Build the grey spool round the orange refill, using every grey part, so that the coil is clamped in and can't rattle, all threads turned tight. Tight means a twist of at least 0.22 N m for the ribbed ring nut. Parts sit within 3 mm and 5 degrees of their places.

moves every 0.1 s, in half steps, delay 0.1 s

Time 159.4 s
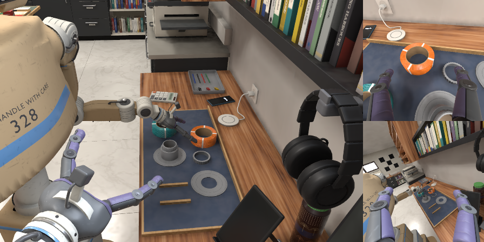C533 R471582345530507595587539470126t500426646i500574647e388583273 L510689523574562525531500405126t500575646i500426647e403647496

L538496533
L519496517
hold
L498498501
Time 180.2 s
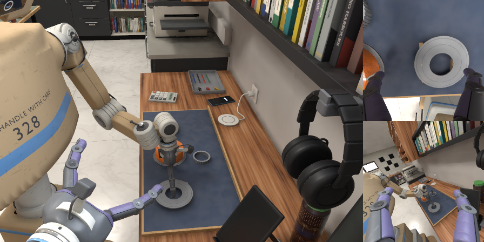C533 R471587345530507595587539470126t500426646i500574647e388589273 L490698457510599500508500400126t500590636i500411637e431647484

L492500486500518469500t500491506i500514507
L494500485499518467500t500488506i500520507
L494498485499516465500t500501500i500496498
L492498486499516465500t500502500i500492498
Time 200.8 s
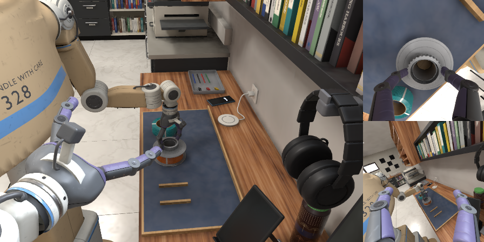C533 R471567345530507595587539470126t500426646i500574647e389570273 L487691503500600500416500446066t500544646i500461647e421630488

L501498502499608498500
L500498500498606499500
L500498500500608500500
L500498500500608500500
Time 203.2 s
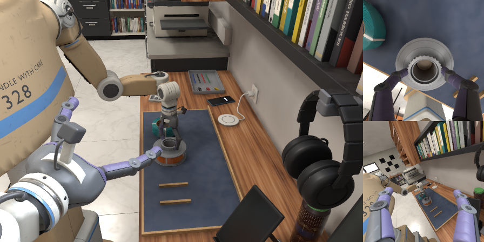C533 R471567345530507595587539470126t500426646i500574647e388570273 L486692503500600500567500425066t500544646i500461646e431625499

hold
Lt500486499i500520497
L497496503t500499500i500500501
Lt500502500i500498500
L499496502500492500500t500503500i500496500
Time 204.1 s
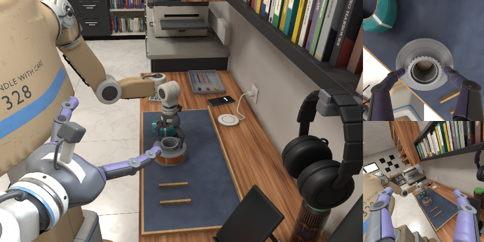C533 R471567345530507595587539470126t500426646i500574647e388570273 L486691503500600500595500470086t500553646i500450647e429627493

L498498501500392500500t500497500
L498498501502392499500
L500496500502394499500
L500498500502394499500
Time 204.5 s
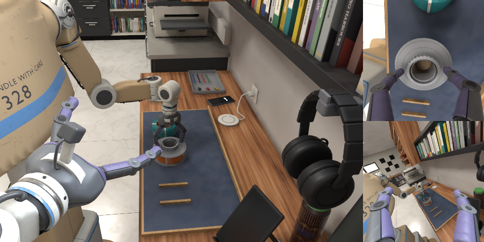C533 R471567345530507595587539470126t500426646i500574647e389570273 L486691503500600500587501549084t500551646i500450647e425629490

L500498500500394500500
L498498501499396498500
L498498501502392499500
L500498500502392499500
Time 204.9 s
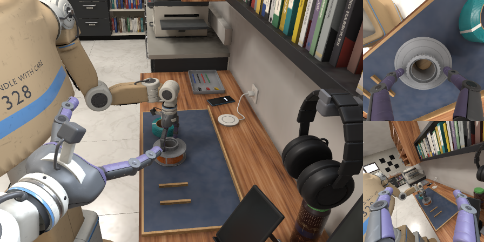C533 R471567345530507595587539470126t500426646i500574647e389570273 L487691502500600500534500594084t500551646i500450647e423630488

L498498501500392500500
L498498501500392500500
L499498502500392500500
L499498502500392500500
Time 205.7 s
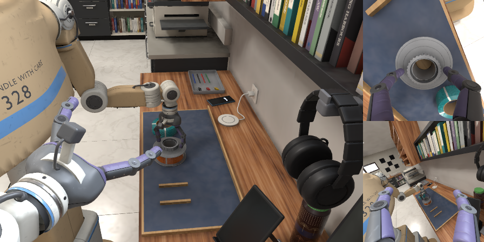C533 R471567345530507595587539470126t500426646i500574647e389570273 L487691502500600499402500519084t500551646i500450647e421631488

L498498501500392500500
L498498501500394500500
L499498502500394500500
L499498502500394500500e523492502
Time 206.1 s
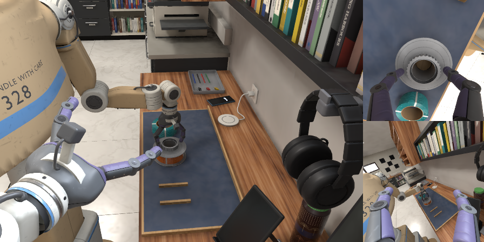C533 R471567345530507595587539470126t500426646i500574647e389570273 L487691502500600499419500442084t500551646i500450647e422630488

L499498502500394500500
L499498502501394502500
L499498502501394502500
L498498501501392502500
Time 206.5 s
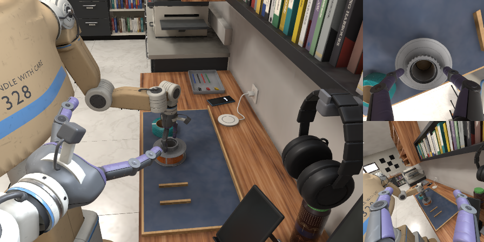C533 R471567345530507595587539470126t500426646i500574647e389570273 L487691502500600500487500401084t500551646i500450647e427629488

L498498501500394500500
L498498501500392500500e519492493
L499498502501394502500e508496498
L499498502501394502500e502498501
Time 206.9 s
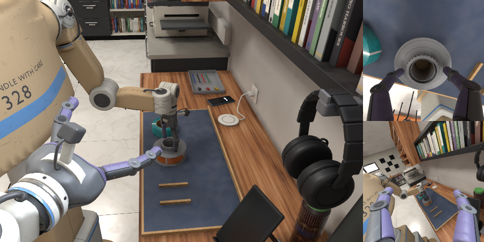C533 R471567345530507595587539470126t500426646i500574647e388570273 L487691502500600500563500422084t500551646i500450647e430627487

L499498502500394500500e504498499
L499498502500400500500e503498497
L498498501500438500500
L496498501500478500500
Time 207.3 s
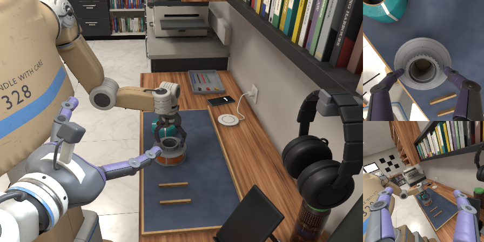C533 R471567345530507595587539470126t500426646i500574647e388570273 L487691502500600500598500478084t500551646i500450647e430627486

hold
hold
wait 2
L501498502
L501500502
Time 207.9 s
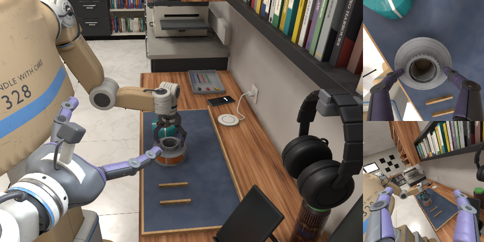C533 R471567345530507595587539470126t500426646i500574647e388570273 L487691502500600500598500479084t500551646i500450647e430627486

hold
L499498502
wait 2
L499496502500504500500t500496500i500504500
L497496503500508500500
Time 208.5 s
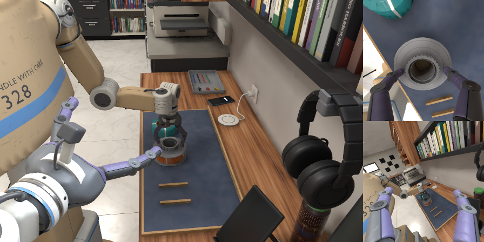C533 R471567345530507595587539470126t500426646i500574647e388570273 L487692502500600500598500478083t500550646i500450647e430627486

L496496501500508500500i500504500
L496498501500508500500t500498500i500504500
L499498502498512499500i500504500
L499498502498514499500t500503500i500504500
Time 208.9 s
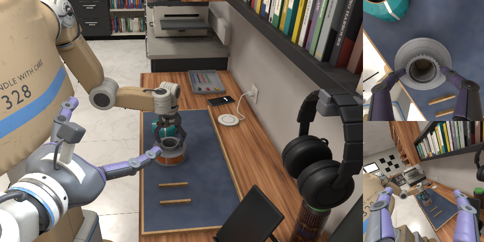C533 R471567345530507595587539470126t500426646i500574647e388570273 L487691502500600500596500471075t500546646i500455647e430627487

L498498501500518500500t500501500
L499498502500526500500t500492500i500515499
L499498502500560500500t500481498i500528495
L499498502500592500500t500475496i500537491
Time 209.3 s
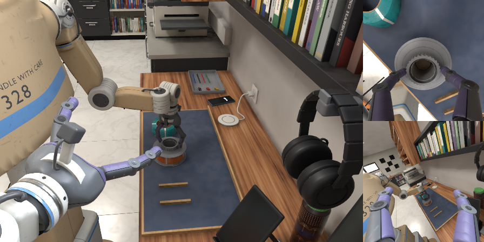C533 R471567345530507595587539470126t500426646i500574647e388570273 L487691502500600500585500447068t500543646i500459647e428628487

L499498502499608498500
L498498501499612498500t500474495i500539489
L498500501499610498500
L498500501499612498500
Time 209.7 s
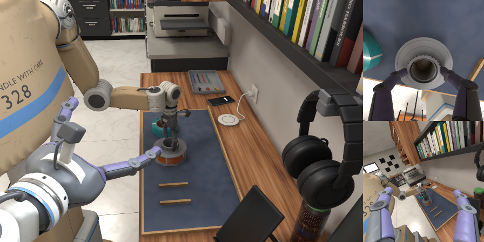C533 R471567345530507595587539470126t500426646i500574647e388570273 L487692502500600500518500402066t500542646i500459647e423630488

L498498501500610500500
L499498502500610500500
L499500502498610501500
L498498501499610498500
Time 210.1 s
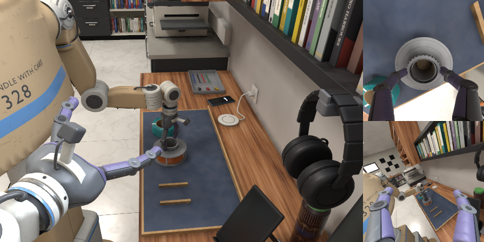C533 R471567345530507595587539470126t500426646i500574647e389570273 L487692502500600500438500421066t500542646i500459647e421630488

L498498501499608498500
L499500502500608500500
L499498502500610500500
L499498502498612501500
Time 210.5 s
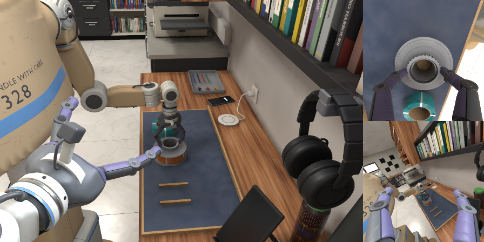C533 R471567345530507595587539470126t500426646i500574647e388570273 L487692502500600501400500492066t500542646i500459647e420630488

L499500502498612501500
L499500502500608500500
L499498502500610500500
L499498502500612500500
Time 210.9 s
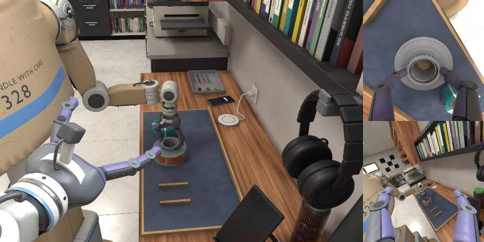C533 R471567345530507595587539470126t500426646i500574647e388570273 L487692502500600500427500568066t500542646i500459647e421630489

L499498502500612500500
L499498502500610500500
L499498502498612501500
L499498502500612500500
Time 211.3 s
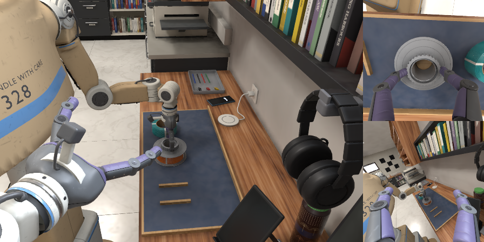C533 R471567345530507595587539470126t500426646i500574647e389570273 L487692502500600500503500600066t500542646i500459647e424629490

L499500504500610500500
L499498502500608500500
L499498502500610500500e520490519
L499498502500610500500e511496509
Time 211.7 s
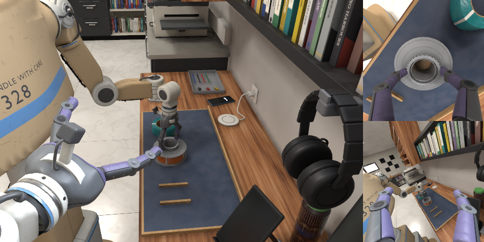C533 R471567345530507595587539470126t500426646i500574647e389570273 L487692502501600500576499565066t500542646i500459647e428627494

L499498502500610500500e505498503
L499498502500610500500e504498505
L499498502500612500500e507496510
L499498502500610500500e508494514
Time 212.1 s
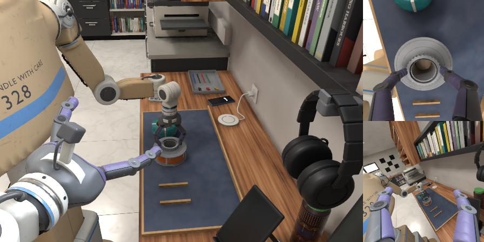C533 R471567345530507595587539470126t500426646i500574647e389570273 L487692502500600500599500487066t500542646i500459647e429627495

L499498502500612500500
L499498502500606500500e517486532
L499498502500564500500
L499498502500524500500
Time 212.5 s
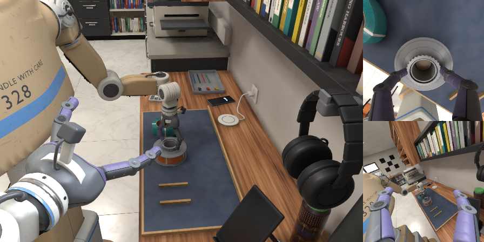C533 R471567345530507595587539470126t500426646i500574647e389570273 L487692502500600500568500427066t500542646i500459647e432625500

hold
hold
Lt500480496i500530493
L499496502t500493499i500511499
Lt500501500i500499500
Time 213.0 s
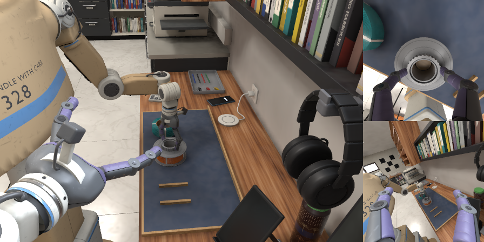C533 R471567345530507595587539470126t500426646i500574647e389570273 L487692502500600500567500425067t500543646i500459647e432624500

L499494502500492500500t500503500i500497500
L499494502500454500500t500504500i500495500
L498496501499414498500t500508500i500491500
L498498499500394500500t500506500i500493500e478516467
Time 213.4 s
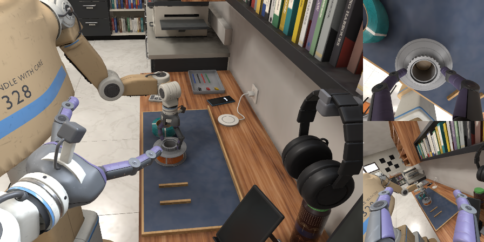C533 R471567345530507595587539470126t500426646i500574647e388570273 L487692503500600500587500451078t500548646i500454647e431626497

L498498501500392500500t500503500i500496500
L498498501500392500500
L496498501502394499500
L498498501502394499500
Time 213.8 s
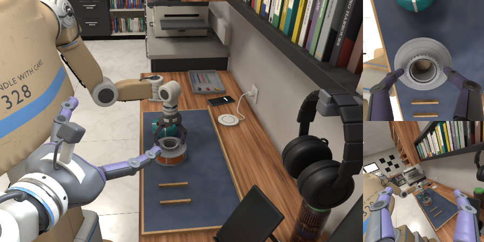C533 R471567345530507595587539470126t500426646i500574647e388570273 L487692503500600500595500530085t500551646i500450647e426628491

L498498501500392500500
L498498501499394498500
L498500501502394499500
L498498501502392499500
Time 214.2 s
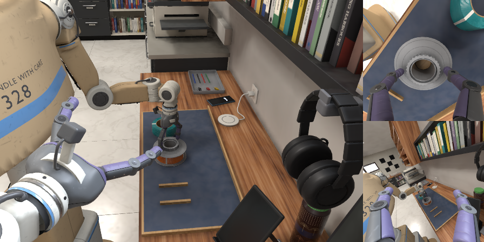C533 R471567345530507595587539470126t500426646i500574647e388570273 L487692502500600500543500590085t500551646i500450647e423630489

L499498502500394500500
L499500502500394500500
L499498502500392500500
L498498501500392500500
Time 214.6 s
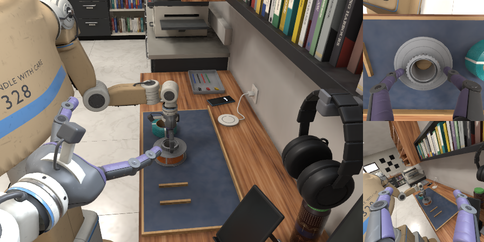C533 R471567345530507595587539470126t500426646i500574647e388570273 L487692503500600500465500594085t500551646i500450647e421630488

L498498501500392500500
L499498502502392499500
L499498502502394499500
L499498502500392500500
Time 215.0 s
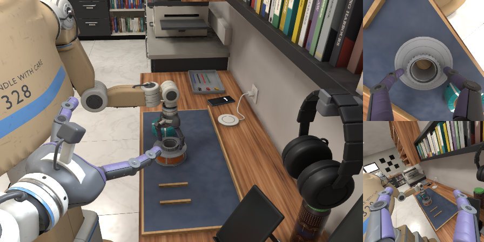C533 R471567345530507595587539470126t500426646i500574647e388570273 L487692502500600500408500538085t500551646i500450647e420630488

L498498501500392500500
L498498501500392500500
L499498502500394500500
L499498502500394500500
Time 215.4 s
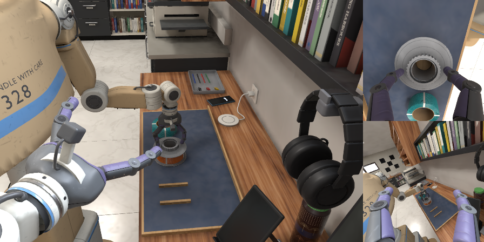C533 R471567345530507595587539470126t500426646i500574647e388570273 L487692502500600500408500460085t500551646i500450647e422630488

L499498502500392500500
L499498502500392500500
L499498502500392500500
L499498502500392500500
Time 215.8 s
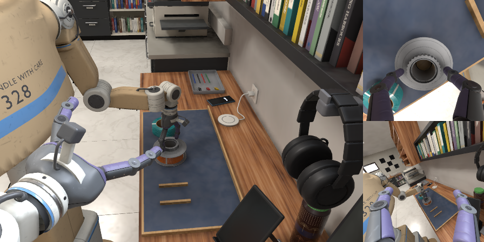C533 R471567345530507595587539470126t500426646i500574647e388570273 L487692503500600500467500406085t500551646i500450647e425629487

L500498500500394500500e535488492
L498498501501394502500
L498498501501392502500e525490493
L499498502501390502500e512494497
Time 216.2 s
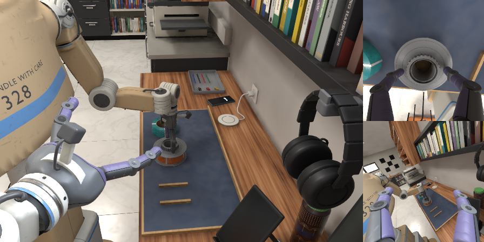C533 R471567345530507595587539470126t500426646i500574647e388570273 L487692502500600500546500411085t500551646i500450647e430627486

L498498501500394500500e506498498
L499498502500392500500e502500499
L499498502500400500500e500500500
L499498502500438500500
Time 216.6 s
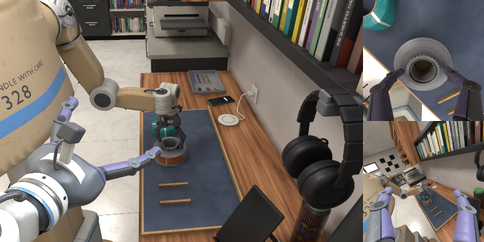C533 R471567345530507595587539470126t500426646i500574647e388570273 L487692502500600500595500469085t500551646i500450647e430627486

hold
hold
hold
L496496501500504500500t500493500i500505500
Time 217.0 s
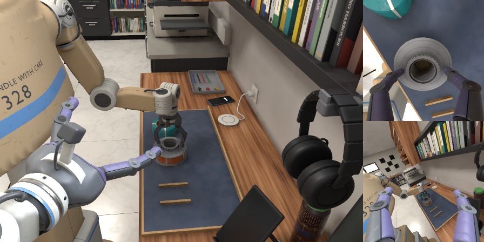C533 R471567345530507595587539470126t500426646i500574647e388570273 L487692502500600500598500479085t500551646i500450647e431627486

L496498501500508500500
L498498501500510500500
L498498501500510500500t500499500i500505500
L499498502500510500500i500505500
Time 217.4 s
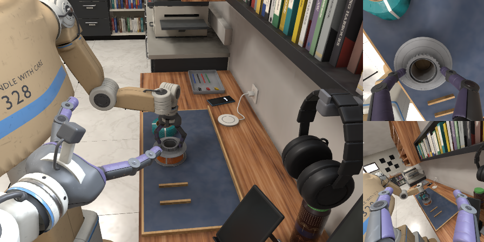C533 R471567345530507595587539470126t500426646i500574647e388570273 L487692502500600500596500473073t500545646i500455647e430627486

L497498503498514501500t500504500i500505500
L497498503498518501500t500497500i500508499
L499498502499526498500t500483498i500526495
L501498502499556498500t500471494i500542488
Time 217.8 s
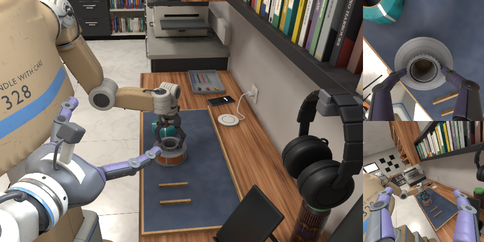C533 R471567345530507595587539470126t500426646i500574647e388570273 L486692502500600500593500463071t500545646i500458646e429628486

L501498502500588500500t500469493i500545485
L499498502500602500500t500467492i500549483
L499498502499606498500
L498498501499606498500
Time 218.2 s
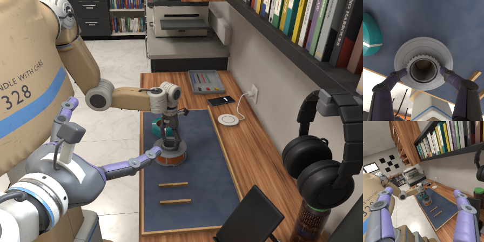C533 R471567345530507595587539470126t500426646i500574647e389570273 L487692502500600500542500409067t500542646i500459646e425629488

L498498501499604498500
L498498501499602498500
L498498501500604500500
L500500500500604500500
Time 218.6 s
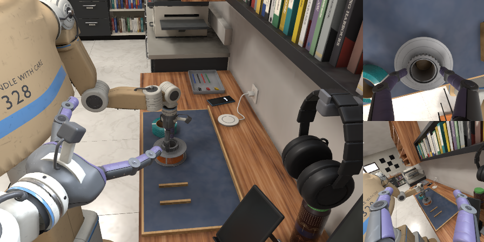C533 R471567345530507595587539470126t500426646i500574647e389570273 L487692502500600501465501407066t500542646i500459646e421630488

L498500501498606501500
L498500501498604501500
L498502501500602500500
L498502501499606498500
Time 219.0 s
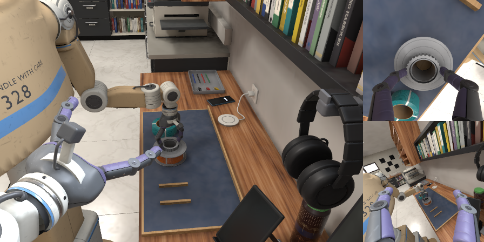C533 R471567345530507595587539470126t500426646i500574647e389570273 L487692502500600501408500460066t500542646i500459646e420631488

L498502501498604501500
L498504501498606501500
L498504501498606501500
L498504501500604500500
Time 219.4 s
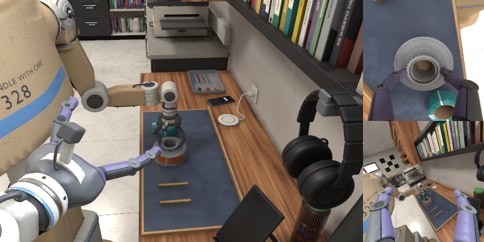C533 R471567345530507595587539470126t500426646i500574647e389570273 L487693502500600500407500538066t500542646i500459646e421630488

L498504501500604500500
L498506501498602501500
L498506501498604501500
L498506501500604500500
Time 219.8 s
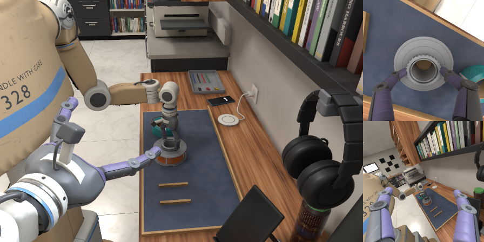C533 R471567345530507595587539470126t500426646i500574647e389570273 L487693502501600500462500593066t500542645i500459646e423630490

L498508501500604500500
L499508502501606502500
L499508502499604502500
L499508502498606501500
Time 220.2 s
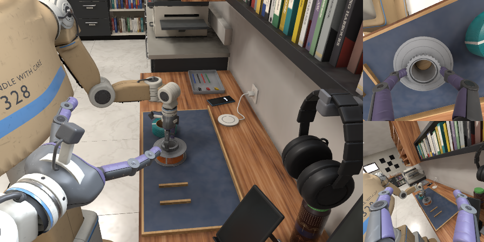C533 R471567345530507595587539470126t500426646i500574647e389570273 L487693502500600500539499592066t500542645i500459646e427628493

L497508503498606501500
L497508503501604502500e510492522
L499508502501602502500e500498508
L499506502500588500500e498500507
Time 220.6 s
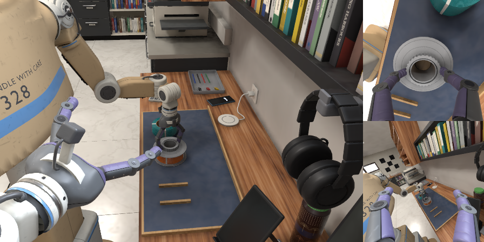C533 R471567345530507595587539470126t500426646i500574647e389570273 L487693502500600500593500537066t500541645i500458646e429626497

L497506503500572500500e498500507
L497506503500564500500e498500507
L499506502500562500500
L499506502500564500500e502494516
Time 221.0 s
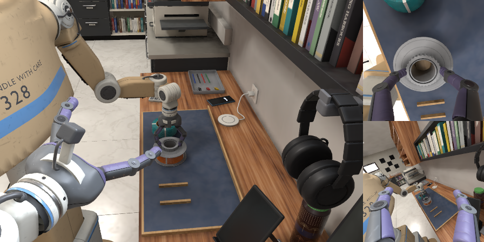C533 R471567345530507595587539470126t500426646i500574647e389570273 L487693502500600500599500487066t500541645i500458646e430626498

L497506503498564501500
L499506502498564501500e505494519
L499506502500562500500
L498506501500552500500
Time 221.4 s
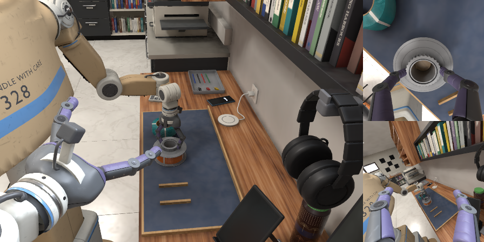C533 R471567345530507595587539470126t500426646i500574647e389570273 L487693502500600500583500444066t500541645i500459646e431625501

L498504501500540500500
L496504501500528500500
L496504501500518500500
hold
